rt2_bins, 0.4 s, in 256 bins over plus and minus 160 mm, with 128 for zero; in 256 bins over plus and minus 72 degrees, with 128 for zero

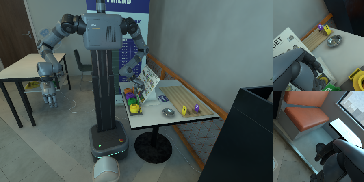R 374 -370 988, -1 -2 -100, 100 9 -1, 34, tips 17 22 123, 26 72 125, 6 72 124, -13 40 67. L 240 257 895, 3 3 -100, -26 -97 -3, 17, tips 17 -30 123, 25 -63 125, 6 -63 125, -13 -40 66. Base. Camera 1210 -183 1484, -81 34 -48, 37 93 5

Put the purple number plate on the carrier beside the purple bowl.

0 128 128 128 128 128 128 163 128 128 128 128 128 128 128 128 128 128 128 128 186 155 157 128 128 108 210 128 128 128 128 128 128 128 128 128 128 128 128 128 128 128
